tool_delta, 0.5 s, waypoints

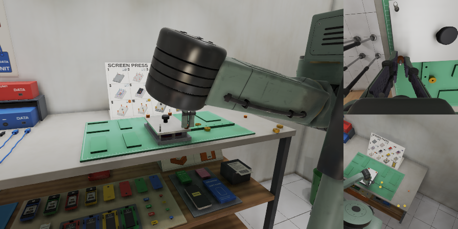R 55 208 629, 0 100 -1, -29 1 96, 13. Base. Camera 284, 0 28 96, 100 -1 0

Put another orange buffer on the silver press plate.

R500501500500500499513 B500500500
